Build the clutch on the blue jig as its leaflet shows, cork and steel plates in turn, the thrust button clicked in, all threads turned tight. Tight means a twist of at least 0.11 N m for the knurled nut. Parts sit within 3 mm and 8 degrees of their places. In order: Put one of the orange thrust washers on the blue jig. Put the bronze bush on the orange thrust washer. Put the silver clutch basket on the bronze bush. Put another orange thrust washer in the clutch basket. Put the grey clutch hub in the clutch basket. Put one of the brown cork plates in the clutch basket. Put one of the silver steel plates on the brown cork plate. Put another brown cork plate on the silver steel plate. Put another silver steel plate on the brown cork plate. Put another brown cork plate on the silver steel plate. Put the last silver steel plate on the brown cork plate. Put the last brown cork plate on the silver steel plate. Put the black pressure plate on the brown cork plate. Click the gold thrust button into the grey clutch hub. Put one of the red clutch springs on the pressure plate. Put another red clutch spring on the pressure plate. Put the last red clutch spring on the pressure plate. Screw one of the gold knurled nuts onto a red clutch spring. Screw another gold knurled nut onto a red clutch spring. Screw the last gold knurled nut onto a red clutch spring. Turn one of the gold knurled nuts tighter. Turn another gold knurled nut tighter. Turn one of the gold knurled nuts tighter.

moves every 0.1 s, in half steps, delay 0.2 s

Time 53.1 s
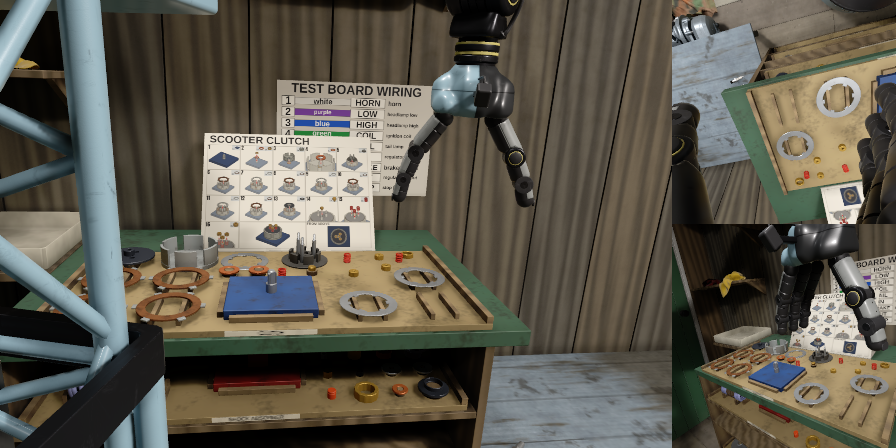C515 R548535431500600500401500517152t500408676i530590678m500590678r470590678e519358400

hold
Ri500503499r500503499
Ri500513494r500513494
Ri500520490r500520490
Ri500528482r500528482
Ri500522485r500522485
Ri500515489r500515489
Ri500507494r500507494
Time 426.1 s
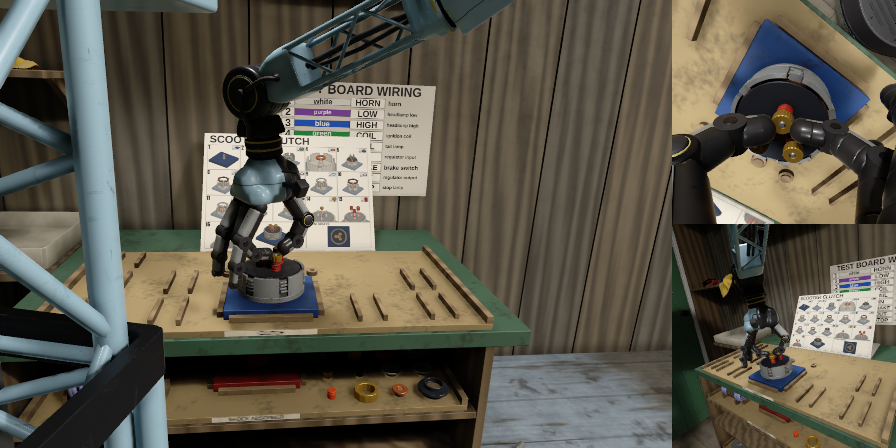C515 R476572455509599507422512438011t500481659i530594676m500515660r470594676e555452390

Rt500499500m500500501
Rm500501500
Rt500499500
Rt500498500m500502500
Rt500496500i500504498m500504500r500504498
Rt500495500m500506500
Rt500497500i500507497m500504500r500507497
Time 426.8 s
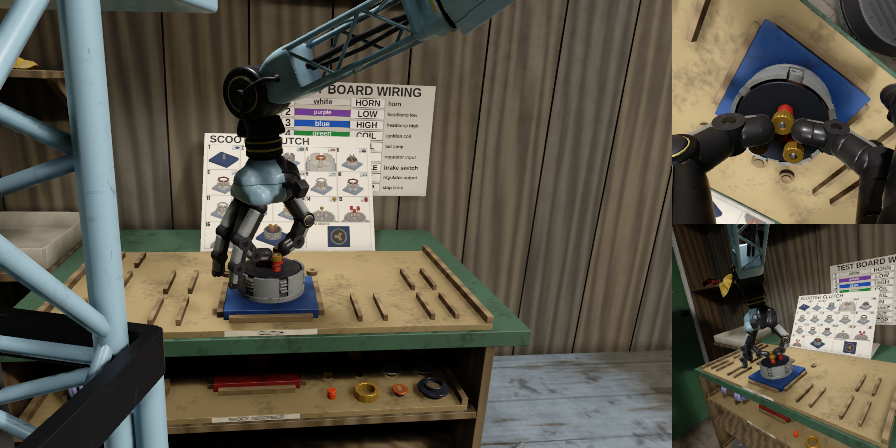C515 R476572455509599507422511439014t500479659i530594676m500517660r470594676e555453390

Rt500499499i500513493m500502500r500516491
Rt500501499i500520488r500519489
Ri500519488r500518488
R500498500500498500500i500515490r500513490
R500494500498486501500i500509493r500508493
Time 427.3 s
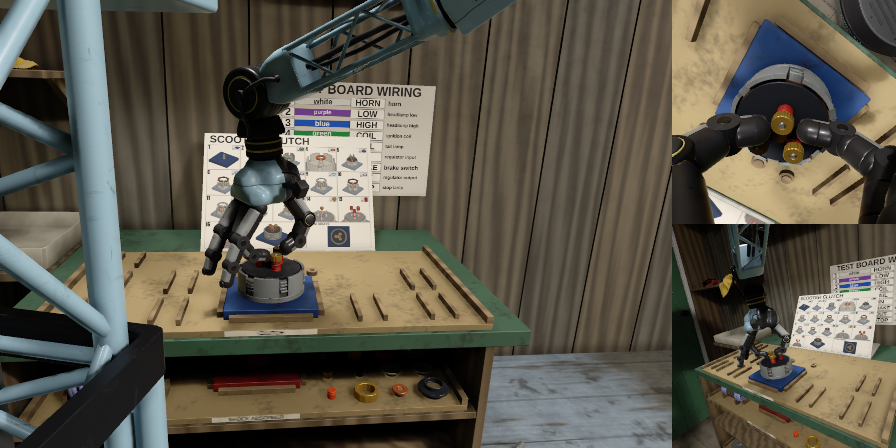C515 R476572455509599507422511439021t500476658i530612666m500521660r470613666e555453390

R500492500497470503500r500505496
R502490499495452504500r500503498e504454505
R502492499493436504500e501448510
R499492503491424505500i500501499
R492492507489420506500
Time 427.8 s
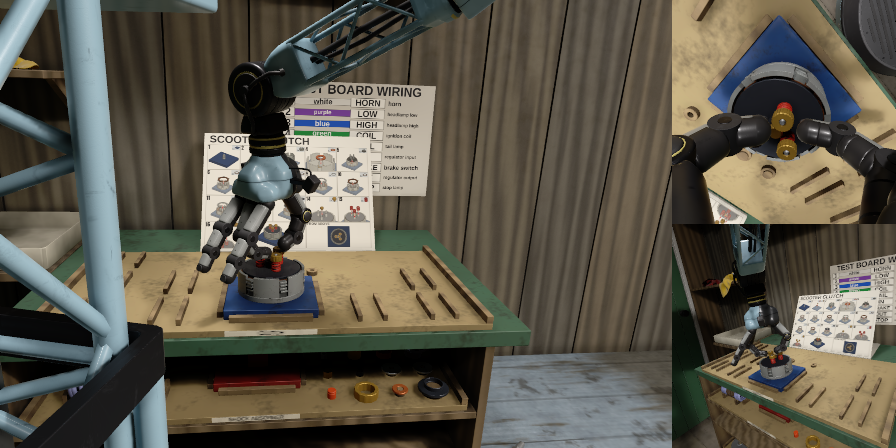C515 R476571454505600506439508421021t500477658i530624658m500521660r470624657e556447391

R483494514489418504500e474442557
R478496516488416502500e468458563
R474498517489416499500
R476500516489416499500
R479504513489416497500e455472569
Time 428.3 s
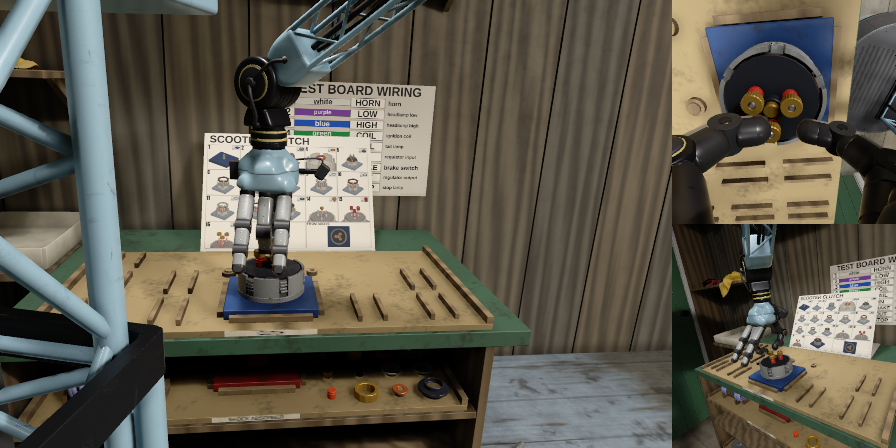C515 R473569457501600499508499400021t500477658i530625657m500521660r470624657e551433403

R487506511490420495500e457478562
R491508505492432494500e466484549
R497508503494446496500e472488537
R500508500497464497500e482492523
R502508499499480498500e491498511
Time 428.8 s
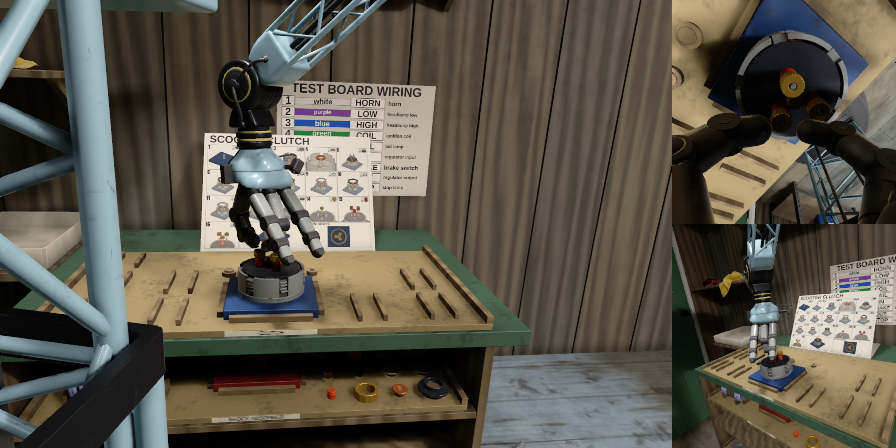C515 R469571459506600493565491424021t500477658i530625657m500521660r470624657e540426419

Re496500506
hold
hold
hold
Rt500502500m500499500
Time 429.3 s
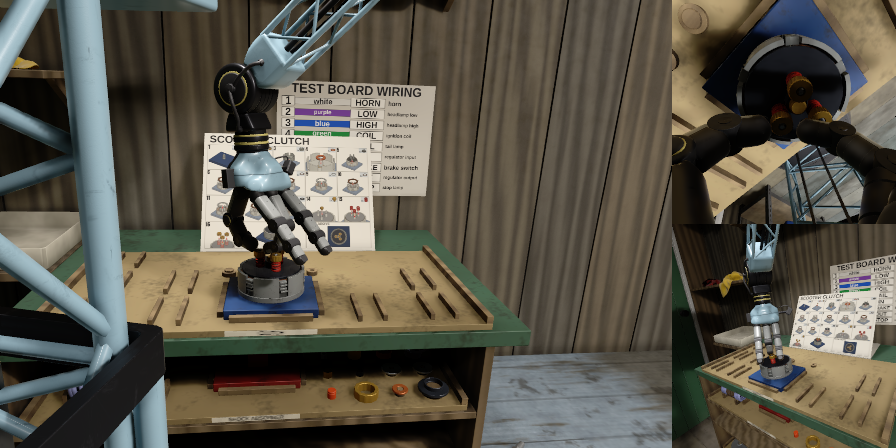C515 R469572459509599493577489437021t500477658i530625657m500521660r470624657e538425422

Rt500505500m500495500
hold
Rt500504500m500495500
R500500500t500499500m500495500
Rm500495500
Rt500502498i500499501m500496497r500499501
Rt500508496i500494505m500488493r500494505
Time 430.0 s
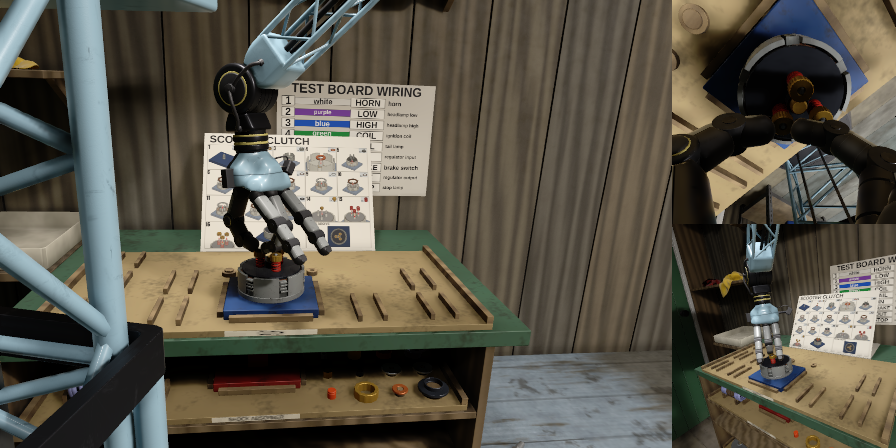C515 R469572460509599493577489437012t500480658i530625657m500516660r470624657e538425422

Rt500514492i500493506m500481487r500493506
Rt500515492i500492506m500479486r500492506
Rt500516492i500492506m500477486r500492506
R500502500500504500500i500492506r500492506
R500502500498512501500i500492505m500477485r500492505
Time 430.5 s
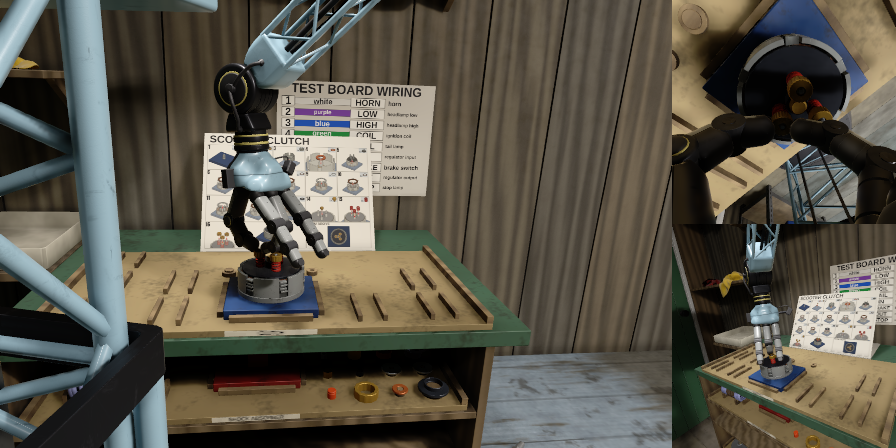C515 R469572459509599493577489437012t500480658i530617663m500515660r470617664e538425422

R500502500498522501500i500492505m500476485r500492505
R499502498499530498500i500492505r500492505e510516491
R499502498499534498500i500492505r500492505
R499502498500536500500i500492505r500492505
R499502498500538500500i500492504m500476484r500494503
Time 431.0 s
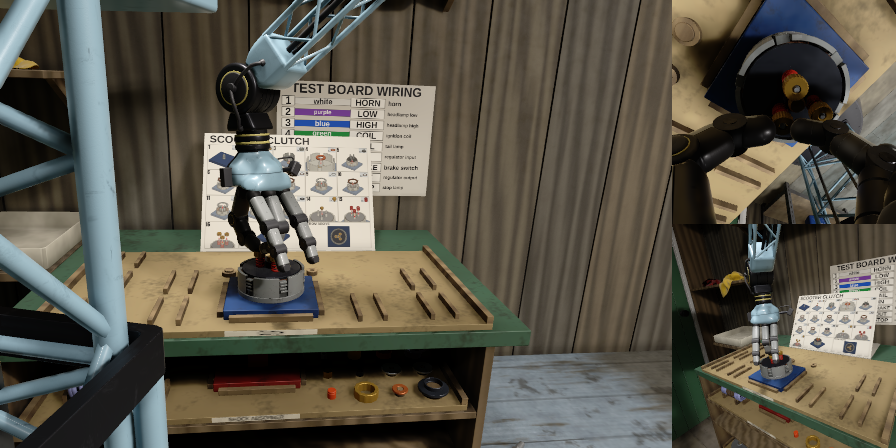C515 R469572460508599491566488425011t500481658i530605671m500516661r470605671e539426421

R499502498500540500500
R499504498500540500500
R499504498500540500500i500497501r500498501e515518482
R499502498500538500500
R500502500500538500500
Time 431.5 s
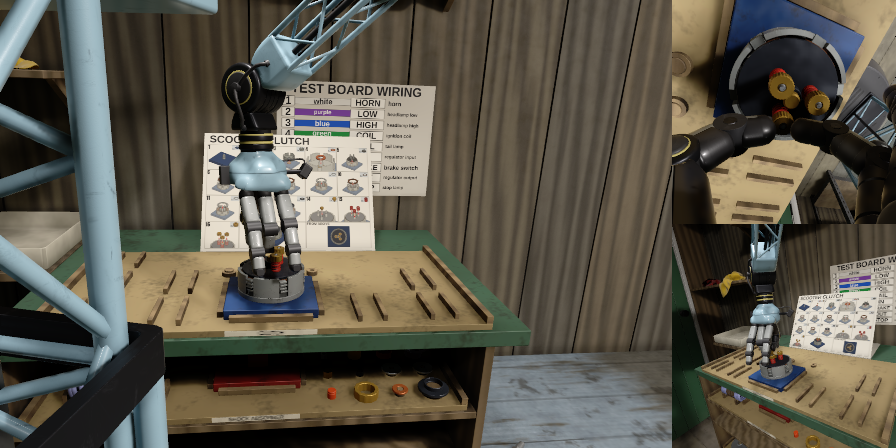C515 R469572459504599489538489408011t500481658i530596676m500516661r470598675e541429418

R500504500500530500500
R500502500500520500500
R500502500500514500500
R498504501500514500500
R497502499500514500500
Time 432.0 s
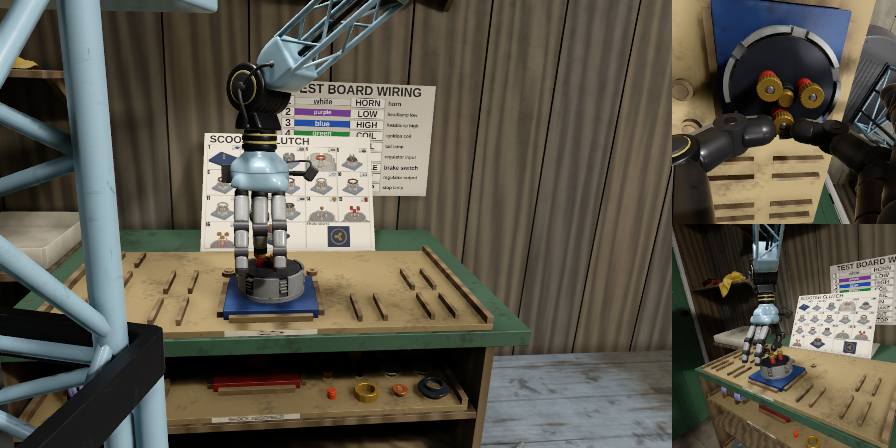C515 R469572459502599489514488402011t500481658i530594676m500516661r470596676e543432415

R500500500500498500500
hold
hold
hold
hold
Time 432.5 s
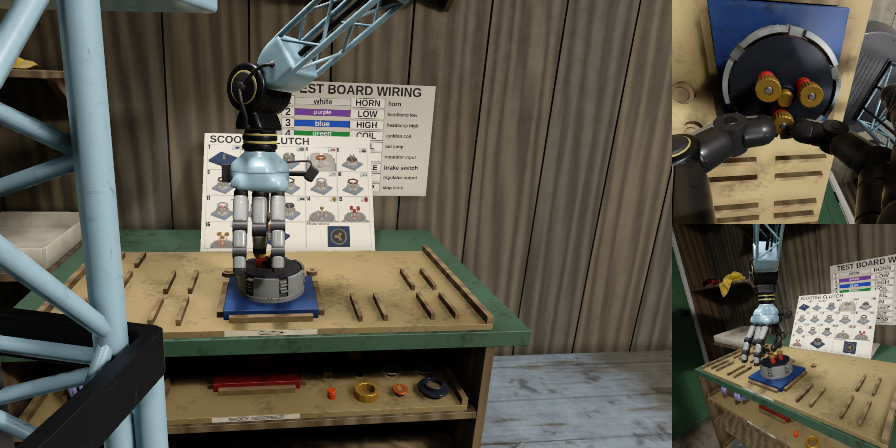C515 R469572459501599489512488401011t500481658i530594676m500516661r470596676e543432415

R500500500500496500500
R499500498500490500500
R499500496500484500500
R501500496500480500500
R501500496500480500500
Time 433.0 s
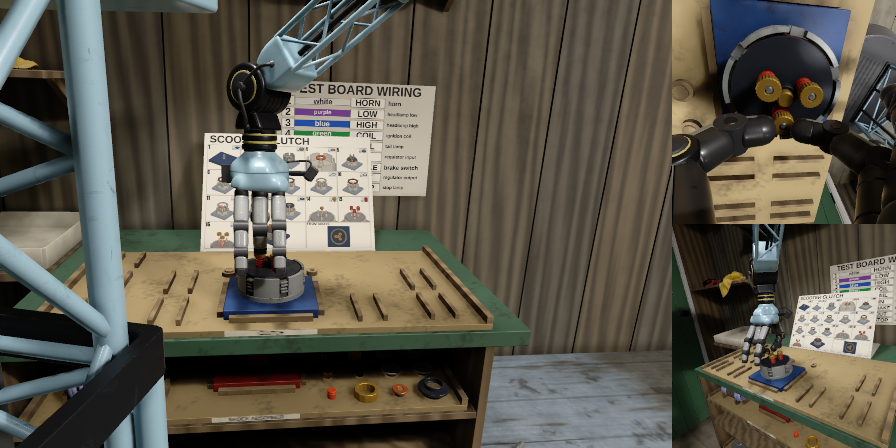C515 R469572459502599489516489402011t500481658i530594676m500516661r470596676e543431416

R501500497500484500500
R499500498500490500500
R499500498500494500500
hold
hold
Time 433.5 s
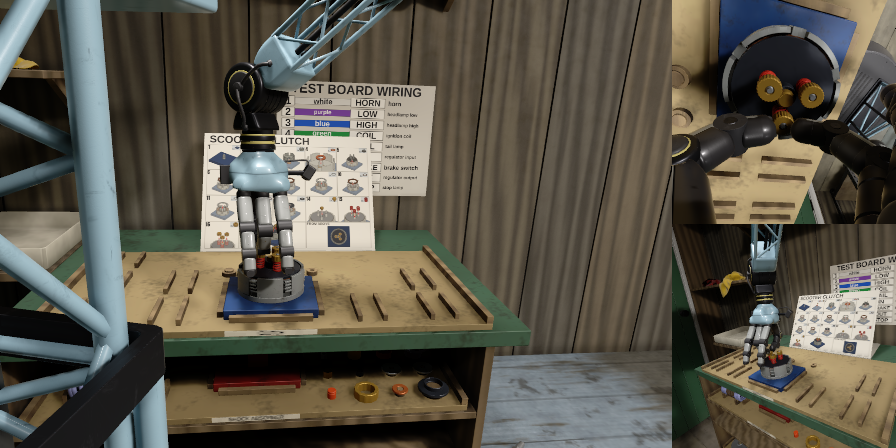C515 R469572459503599489528489405011t500481658i530594676m500516661r470596676e542430417

Rt500511494m500481488r500499500
Rt500504498m500493496
Rt500499500m500501500r500501500
Rr500501500
Rt500499500
Rt500498500m500502500
Rt500496500m500504500
Rt500493500i500510495m500507500r500509495
Rt500491500i500519489m500509500r500516491
Rt500490500i500520489m500511500r500520487
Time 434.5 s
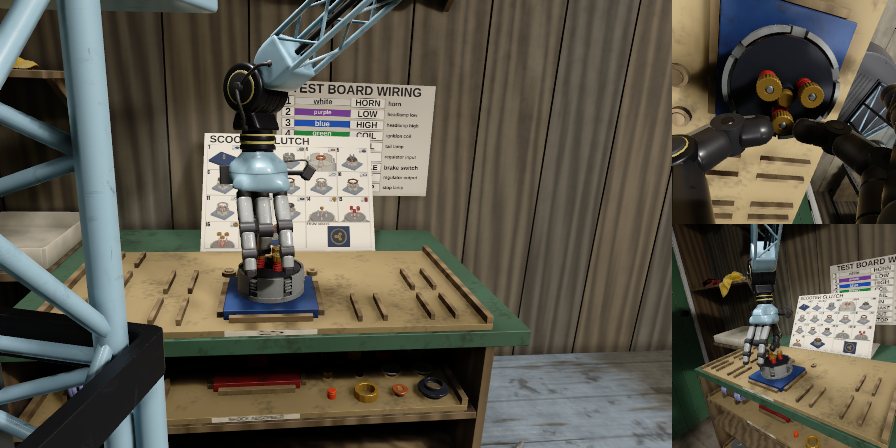C515 R469572458503599489529489405017t500478658i530594676m500519661r470596676e542429417

Rt500489501i500519487m500511499r500518487
Rt500489504i500512491m500511503r500512490
Rt500488510i500508493m500511509r500509493
Rt500488514i500505496m500510513
Rt500490512m500509512
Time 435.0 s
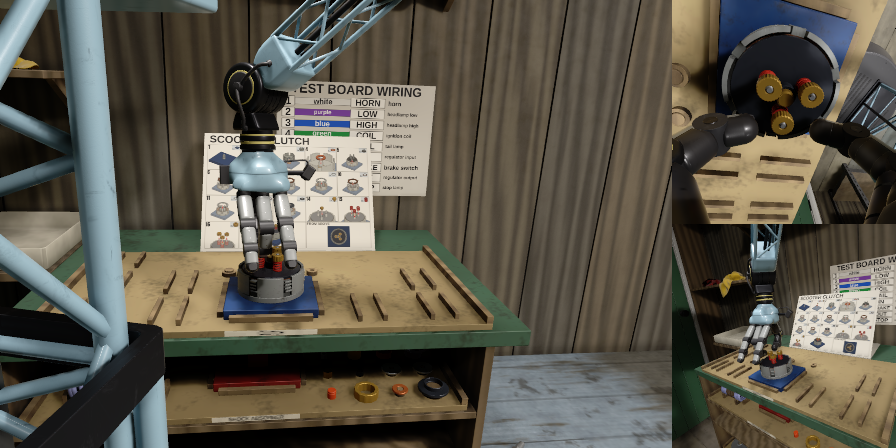C515 R469572458503599489529489405047t500464660i530620660m500534662r470620660e542429417

Rt500494508i500502499m500506508
Rt500497504
Rt500500501
hold
Ri500501499
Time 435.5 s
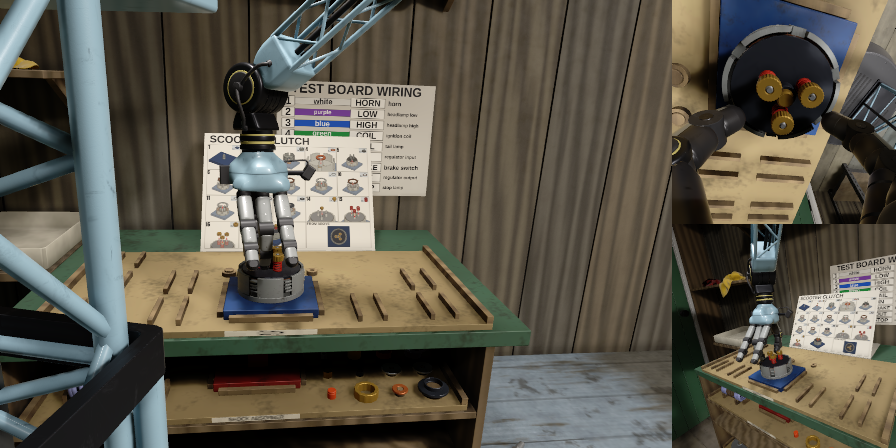C515 R469572458503599489529489405072t500451675i530624657m500546677r470624657e542429417

hold
Ri500502498
hold
R500498500
R500494500e501500497
R500486500e503494495
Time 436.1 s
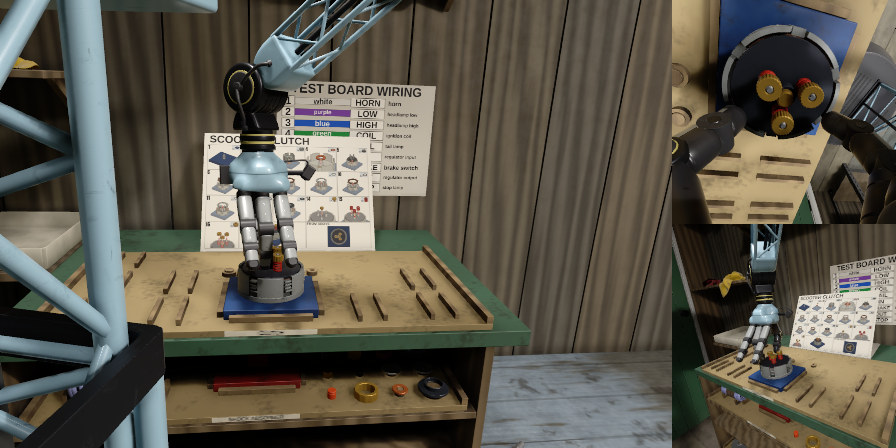C515 R469572458503599489529489405070t500452675i530623659m500546677r470624657e542429417

R500478500e501488496
R500466500500492500500e502474493
R502454499503484501500
R504442494505478503500r500500499
R511434490505474503500
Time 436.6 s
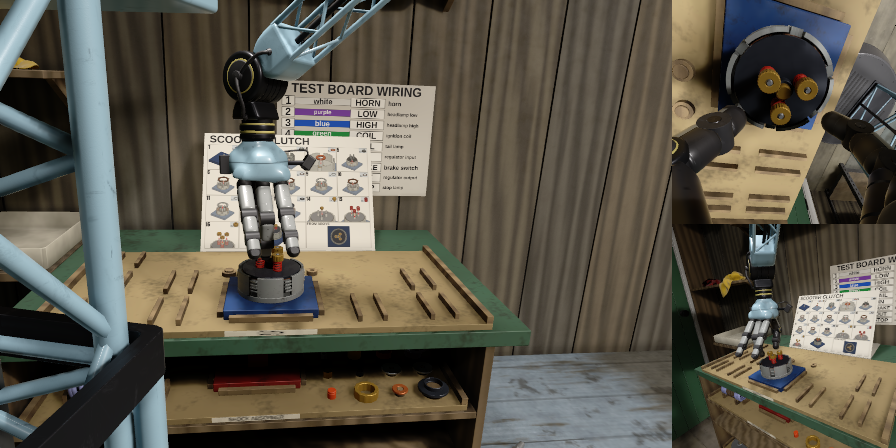C515 R469566459504599490533489406070t500452675i530623659m500546677r470624657e543427416

R517430486505472503500r500501499e510434461
R522430482505470503500r500505496e517434448
R528434476506470504500r500505496e517436437
R532436475504472505500r500503497e516436434
R532442475503474503500e514442434
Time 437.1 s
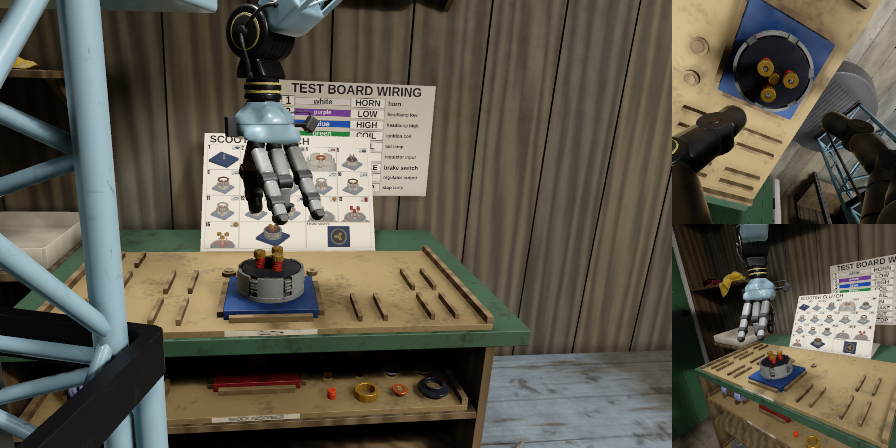C515 R473549455503600496554495416070t500452675i530623659m500546677r470624658e545411407

R527448481503476503500
R520460483503482503500r500503497
R515472489501488504500
R508486493
hold
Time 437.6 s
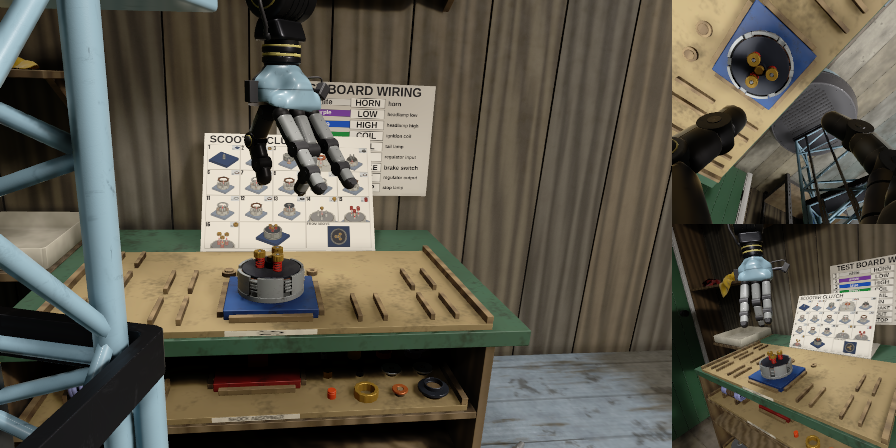C515 R480536450501600500570499429070t500452675i530623659m500546677r470622659e548396391

R500500500500500500500r500503497
hold
hold
hold
hold
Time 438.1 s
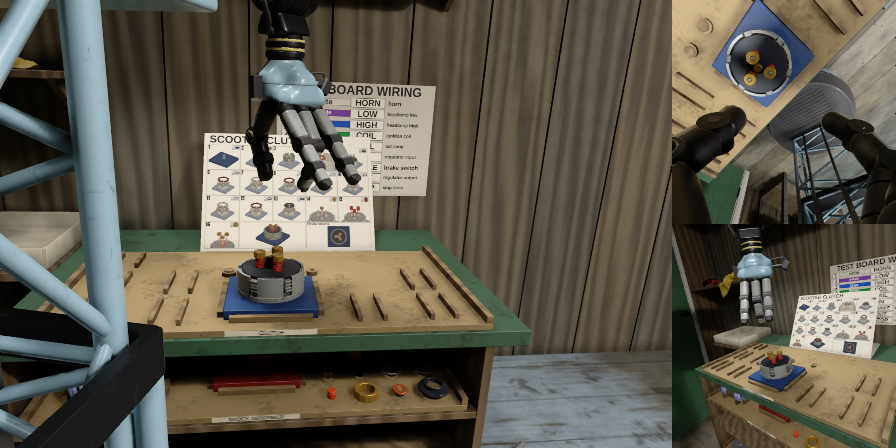C515 R480535450500600500572500430070t500452675i530623659m500546677r470622659e548394389

hold
hold
hold
hold
hold
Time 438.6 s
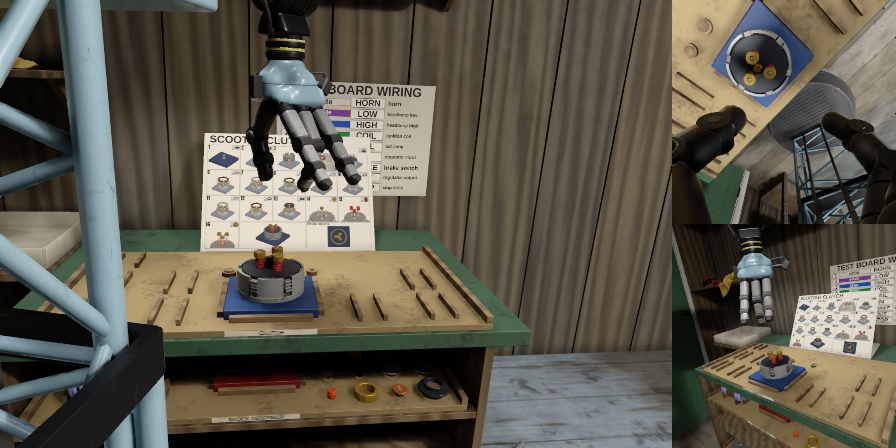C515 R481535450500600500572500430070t500452675i530623659m500546677r470622659e548394389

done
